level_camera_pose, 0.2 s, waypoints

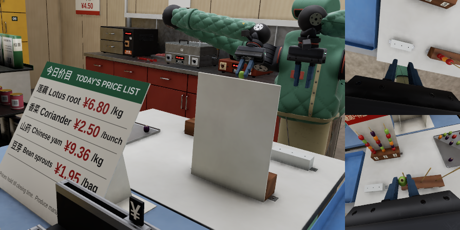R 281 190 1282, -39 71 -59, -83 0 56, 23. L 447 187 1101, 0 100 0, -78 0 63, 28. Base. Camera 476, 1 28 96, 100 -5 0
R570548571461571441417500556023 L612547525500600500422500563028 B500500500

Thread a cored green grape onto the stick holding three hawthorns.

R568548567461571441417500556021
